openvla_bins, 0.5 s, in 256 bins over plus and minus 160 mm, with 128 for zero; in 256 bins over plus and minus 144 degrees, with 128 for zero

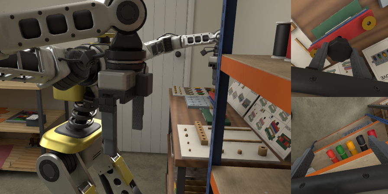R -36 68 462, -2 97 24, 33 -22 92, 110. L 344 -72 1202, -2 97 24, 76 -14 63, 44. Base. Camera 399, 2 -97 -24

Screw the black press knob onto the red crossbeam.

128 128 128 128 128 128 255 128 139 130 128 128 128 79 128 128 128
